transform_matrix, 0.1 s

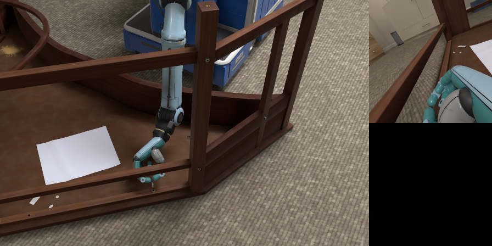R 969 307 80, 58 62 -53, 71 -71 -5, 0, tips 21 42 128, 22 65 130, 8 52 85, -12 48 76, -25 47 69. Camera 1666 823 1287, -60 -34 -72, -51 86 2
matrix: 0.404 0.705 0.583 0.969 0.343 -0.707 0.618 0.307 0.848 -0.050 -0.527 0.080; gripper: 0.000; thumb: 0.021 0.042 0.128; index: 0.022 0.065 0.130; middle: 0.008 0.052 0.085; ring: -0.012 0.048 0.076; little: -0.025 0.047 0.069

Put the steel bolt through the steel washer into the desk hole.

matrix: 0.404 0.705 0.583 0.971 0.343 -0.708 0.618 0.309 0.848 -0.050 -0.528 0.080; thumb: 0.021 0.043 0.127; index: 0.022 0.064 0.129; ring: -0.012 0.049 0.076
